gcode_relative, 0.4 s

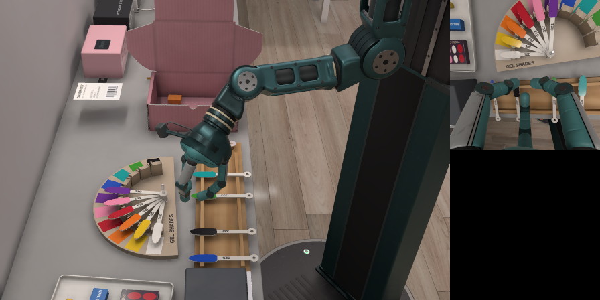R 425 -82 98, 28 -6 -96, -90 -35 -24, 23, tips 0 -20 153, 17 10 152, -17 10 152. Base. Camera 869 624 897, -46 -62 -64, -82 58 3

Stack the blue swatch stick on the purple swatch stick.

G91 G1 X-29.2 Y109.0 Z-15.6 A4.9 B5.2 C4.2 S23.4
